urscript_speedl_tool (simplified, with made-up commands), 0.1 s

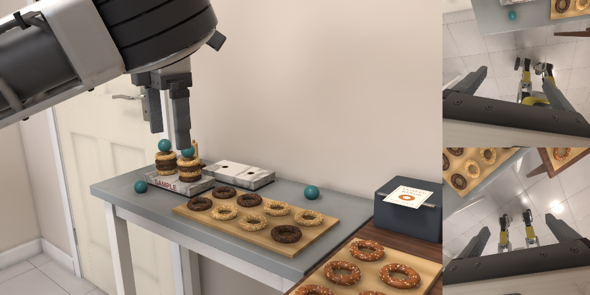R -89 150 619, 0 100 0, 44 0 -90, 110. L -329 92 884, 0 100 0, 45 0 -90, 110. Base. Camera 1233, -2 28 96, 100 6 0

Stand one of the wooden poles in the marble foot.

right: speedl(in_tool([0.000, 0.000, 0.000, 0.00, 0.00, 0.00]), a=5)
right: rq_move(0)
left: speedl(in_tool([0.000, 0.000, 0.000, 0.00, 0.00, 0.00]), a=5)
left: rq_move(0)
set_base([0.073, 0.004, 0.31])
